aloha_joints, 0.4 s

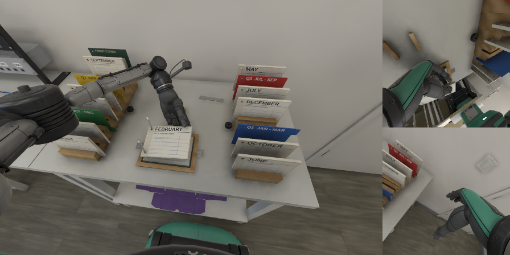R joints 116 105 -84 126 -93 76 -158, 404 -404 258, 1 1 -100, 100 0 1, 96, tips 15 -12 123, 21 106 124, 4 106 125, -13 107 122, -28 104 102. L joints 76 28 -81 58 124 -103 51, 436 80 70, -89 -45 3, -6 19 98, 8, tips 15 -35 125, 24 -57 126, 6 -58 125, -10 -43 56, -22 -42 51. Torso joints 223. Base. Head 8 45. Camera 143 11 464, 59 10 -80, 14 -99 -2
[1.329, 0.492, -1.415, 1.008, 2.164, -1.799, 0.898, 0.08, 0.015, -0.035, 0.125, 0.024, -0.057, 0.126, 0.006, -0.058, 0.125, -0.010, -0.043, 0.056, -0.022, -0.042, 0.051, 2.021, 1.837, -1.461, 2.199, -1.622, 1.324, -2.765, 1.00, 0.015, -0.012, 0.123, 0.021, 0.106, 0.124, 0.004, 0.106, 0.125, -0.013, 0.107, 0.122, -0.028, 0.104, 0.102, 0.223, 0.000, 0.000, 0.000, 0.139, 0.785]

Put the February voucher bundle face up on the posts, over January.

[1.414, 0.649, -1.369, 1.273, 2.053, -1.637, 0.920, 0.18, 0.015, -0.031, 0.125, 0.024, -0.063, 0.126, 0.006, -0.063, 0.125, -0.010, -0.040, 0.064, -0.021, -0.040, 0.057, 2.022, 1.838, -1.460, 2.201, -1.621, 1.325, -2.765, 1.00, 0.015, -0.012, 0.123, 0.021, 0.106, 0.124, 0.004, 0.106, 0.125, -0.013, 0.107, 0.122, -0.028, 0.104, 0.102, 0.223, 0.000, 0.000, 0.000, 0.140, 0.784]
